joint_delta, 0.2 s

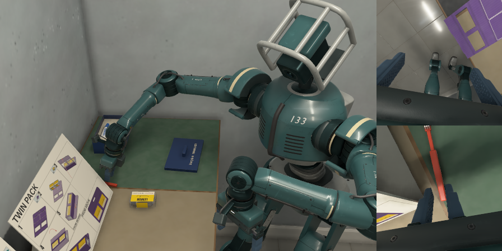R joints 74 69 -90 86 -110 71 77, 490 -486 50, 15 -21 -97, -82 -57 0, 21. L joints 100 41 -85 98 -81 100 -122, 467 178 257, 0 0 -100, 0 -100 0, 110. Torso joints 390. Base. Camera 1006 687 1061, -51 -67 -54, -79 62 -2

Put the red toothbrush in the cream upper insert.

R500500500500501500502500 B500500500
